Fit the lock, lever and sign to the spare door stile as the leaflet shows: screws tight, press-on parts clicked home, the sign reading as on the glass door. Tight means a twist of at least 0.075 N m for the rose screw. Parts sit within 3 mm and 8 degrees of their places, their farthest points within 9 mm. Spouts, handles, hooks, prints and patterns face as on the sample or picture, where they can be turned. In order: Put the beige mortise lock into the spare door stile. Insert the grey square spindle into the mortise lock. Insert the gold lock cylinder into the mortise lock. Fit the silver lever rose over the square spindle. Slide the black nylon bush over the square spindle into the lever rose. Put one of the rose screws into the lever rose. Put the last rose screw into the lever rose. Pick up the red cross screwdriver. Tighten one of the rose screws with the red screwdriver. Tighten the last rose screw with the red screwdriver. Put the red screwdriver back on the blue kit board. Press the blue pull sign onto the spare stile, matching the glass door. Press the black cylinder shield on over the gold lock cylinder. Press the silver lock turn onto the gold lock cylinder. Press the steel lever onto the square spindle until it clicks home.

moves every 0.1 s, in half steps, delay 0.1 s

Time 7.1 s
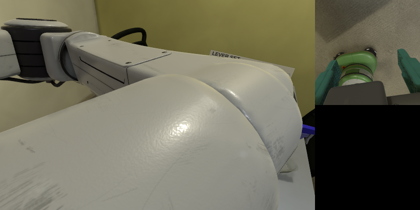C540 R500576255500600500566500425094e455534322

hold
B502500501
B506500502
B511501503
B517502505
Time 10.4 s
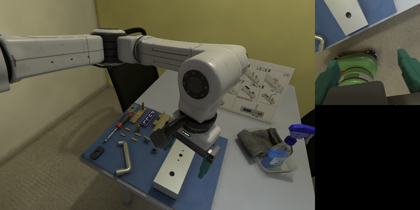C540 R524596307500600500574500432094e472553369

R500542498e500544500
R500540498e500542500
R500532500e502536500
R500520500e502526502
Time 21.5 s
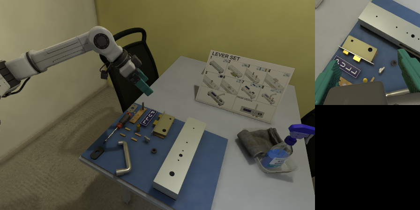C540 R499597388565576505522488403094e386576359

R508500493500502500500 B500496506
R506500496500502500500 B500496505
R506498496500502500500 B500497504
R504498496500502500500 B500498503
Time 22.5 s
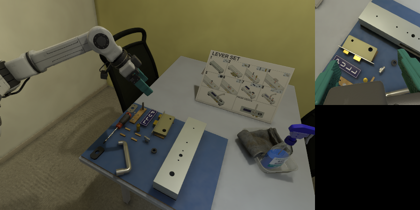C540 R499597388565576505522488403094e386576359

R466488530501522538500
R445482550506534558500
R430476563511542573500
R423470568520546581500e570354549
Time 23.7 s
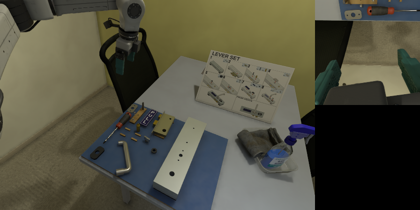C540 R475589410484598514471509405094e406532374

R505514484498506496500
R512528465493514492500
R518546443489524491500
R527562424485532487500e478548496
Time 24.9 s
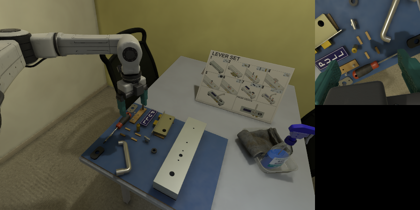C540 R487618374505599490427497431094e402558372

hold
hold
R509514511502494502460
R522534525504488502460
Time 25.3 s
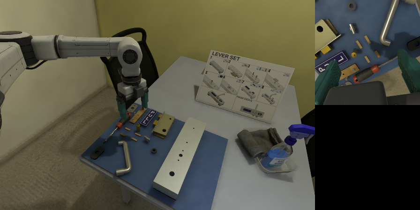C540 R488620376504600491429497429094e403559373

R537558542504482502460
R546574555506476504500
R554584560506472504500
R556588562508470503460e575536507
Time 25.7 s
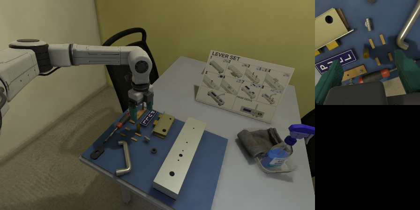C540 R498637387503600495443497418072e414566374

R554588562508470505466e581532504
R552580559506472506500e580532500
R541562545506480504500e564526498
R528542530504486502500
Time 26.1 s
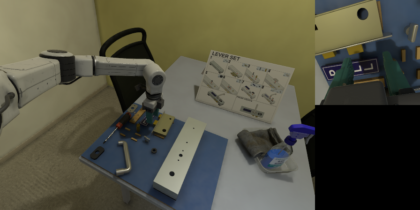C540 R507651397500600499457499410042e430573374

R513520515
R504506506502498500500
hold
hold
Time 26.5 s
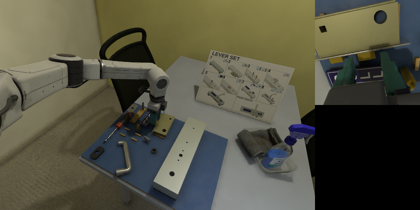C540 R509654400500600500460500408042e433574374

hold
hold
R498512502500498500500
R496524502
R494530502
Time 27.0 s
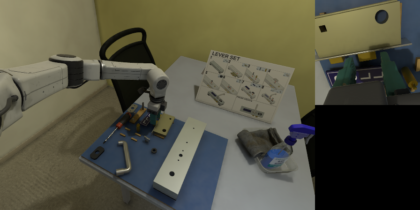C540 R509656400500600500461500408042e434576374

R496528500
R500526500
R504522500500500500460
R502512498500500500460
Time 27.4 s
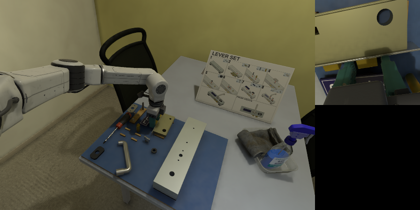C540 R509662400500600500461500408042e435579372

R500504498500500500460
hold
R500500500500500500463
hold
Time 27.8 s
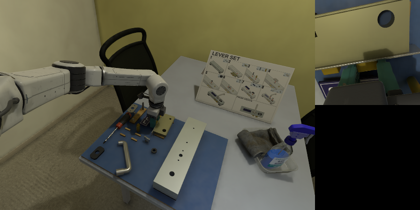C540 R508663400500600500461500408030e435579372

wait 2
R500494500
R500476498
R499456490e485474509
R495442462e467470510
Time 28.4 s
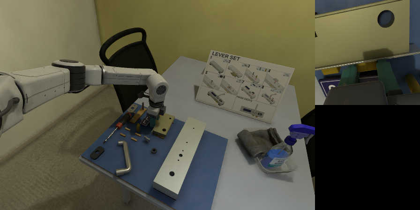C540 R508657398499600500461500408030e434577373

R485442431500502498500e450476505
R479464401500506498500e448490500
R476486385e451504493
R473500376498504498500e459518489
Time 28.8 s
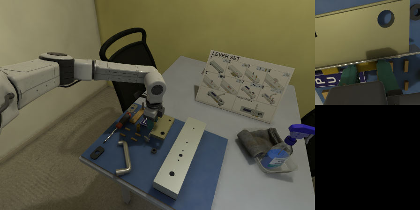C540 R504652380499600501459500409030e424574373

R473500376498506498500e467516490
R474502380498506498500e477516490
R478502391498504498500e485516491
R485510423e493518490
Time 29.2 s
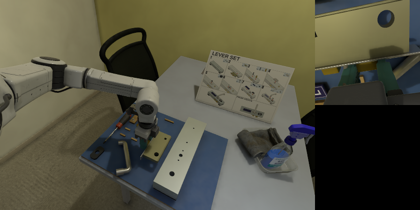C540 R498653355499600500455500410030e419578371

R491518455500502498500
R497512482
R502502494
hold
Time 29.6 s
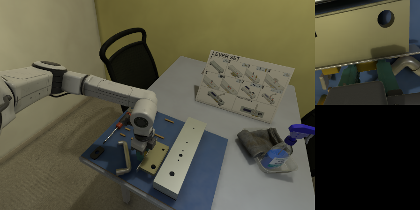C540 R497656349499600501455500411030e419580370

hold
R508496495
R515496491
R519494491
R519494491
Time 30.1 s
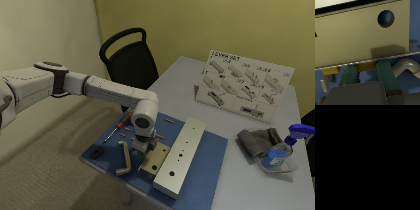C540 R499656348499600501455500411030e422581371

R523496488
R529496486
R537496481
R539496479
